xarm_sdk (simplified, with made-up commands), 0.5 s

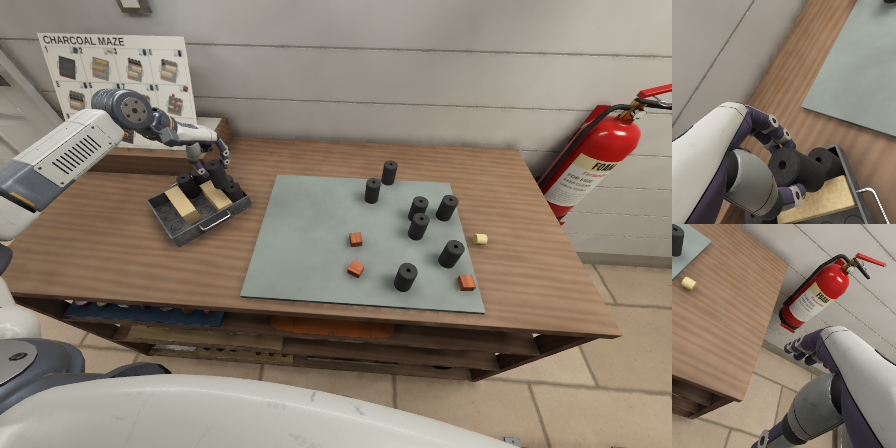R 360 -516 262, 0 0 -100, 100 0 0, 96, tips 15 -12 123, 21 106 124, 4 106 125, -13 107 122, -28 104 102. L 583 433 151, 0 0 -100, -90 44 0, 33, tips 15 -21 124, 24 -69 126, 6 -69 125, -10 -42 56, -22 -42 51. Base. Head 12 52. Camera 123 16 601, 60 13 -79, 21 -98 0
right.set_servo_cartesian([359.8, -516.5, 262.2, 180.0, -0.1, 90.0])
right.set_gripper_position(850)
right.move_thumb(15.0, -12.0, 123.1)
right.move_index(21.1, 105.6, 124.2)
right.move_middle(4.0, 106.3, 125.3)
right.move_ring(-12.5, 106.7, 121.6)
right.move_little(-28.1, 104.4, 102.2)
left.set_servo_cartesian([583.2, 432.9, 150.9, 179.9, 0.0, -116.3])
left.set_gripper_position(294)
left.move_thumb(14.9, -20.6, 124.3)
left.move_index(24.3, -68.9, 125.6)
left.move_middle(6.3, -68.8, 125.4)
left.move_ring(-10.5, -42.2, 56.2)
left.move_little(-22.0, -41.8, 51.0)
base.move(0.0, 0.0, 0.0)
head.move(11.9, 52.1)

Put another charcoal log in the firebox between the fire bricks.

right.set_servo_cartesian([359.9, -516.5, 262.2, 180.0, 0.0, 90.0])
left.set_servo_cartesian([573.7, 528.3, 151.8, 180.0, -0.1, -125.6])
left.set_gripper_position(162)
left.move_thumb(17.0, -42.0, 119.2)
left.move_index(22.7, -58.4, 122.8)
left.move_middle(6.0, -58.8, 122.3)
left.move_ring(-10.7, -42.4, 56.1)
left.move_little(-21.3, -41.0, 51.6)
base.move(0.0, 0.1, 0.0)
